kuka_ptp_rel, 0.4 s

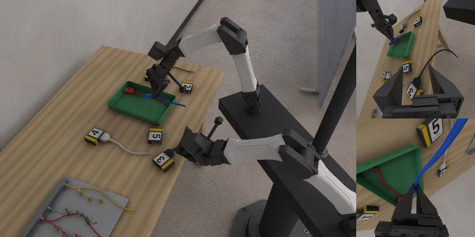R joints -39 19 102 27 72 37, 448 -515 122, 58 -7 -81, 77 35 53, 8. L joints 45 50 71 11 51 109, 389 -230 148, -3 -86 -51, -72 38 -58, 64. Camera 724 499 1096, -24 -64 -73, -92 39 -4

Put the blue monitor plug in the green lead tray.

R: PTP_REL {A1 2.78, A2 19.68, A3 -26.89, A4 3.49, A5 16.27, A6 -17.02}
R: GRIP(0.0)
L: PTP_REL {A1 -0.07, A2 -0.49, A3 0.64, A4 0.00, A5 0.00, A6 -0.04}
L: GRIP(64.0)
